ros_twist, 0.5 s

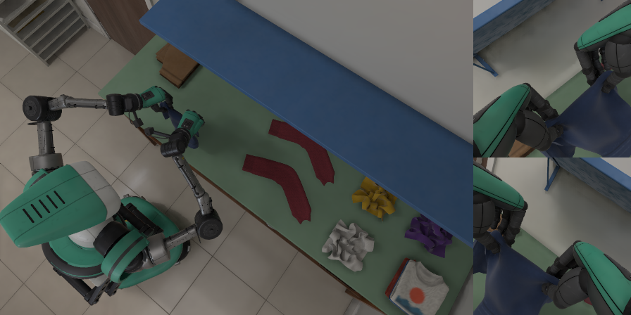R 649 -63 218, 26 20 -95, 93 20 30, 3, tips 15 29 123, 21 47 125, 4 47 125, -13 48 122, -27 49 110. L 646 46 217, 25 -20 -95, -93 22 -29, 3, tips 17 -30 123, 21 -48 125, 4 -48 126, -13 -48 122, -28 -49 109. Base. Camera 418 -469 1219, 21 17 -96, 61 -79 0

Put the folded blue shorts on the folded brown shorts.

right_twist: {linear: {x: 0.000, y: 0.000, z: 0.000}, angular: {x: 0.00, y: 0.00, z: 0.00}}
right_gripper: {position: 0.000}
right_thumb: {thumb_x: 0.000, thumb_y: 0.000, thumb_z: 0.000}
right_index: {index_x: 0.000, index_y: 0.000, index_z: 0.000}
right_middle: {middle_x: 0.000, middle_y: 0.000, middle_z: 0.000}
right_ring: {ring_x: 0.000, ring_y: 0.000, ring_z: 0.000}
right_little: {little_x: 0.000, little_y: 0.000, little_z: 0.000}
left_twist: {linear: {x: 0.000, y: 0.000, z: 0.000}, angular: {x: 0.00, y: 0.00, z: 0.00}}
left_gripper: {position: 0.000}
left_thumb: {thumb_x: 0.000, thumb_y: 0.000, thumb_z: 0.000}
left_index: {index_x: 0.000, index_y: 0.000, index_z: 0.000}
left_middle: {middle_x: 0.000, middle_y: 0.000, middle_z: 0.000}
left_ring: {ring_x: 0.000, ring_y: 0.000, ring_z: 0.000}
left_little: {little_x: 0.000, little_y: 0.000, little_z: 0.000}
cmd_vel: {linear: {x: 0.000, y: 0.000}, angular: {z: 0.000}}
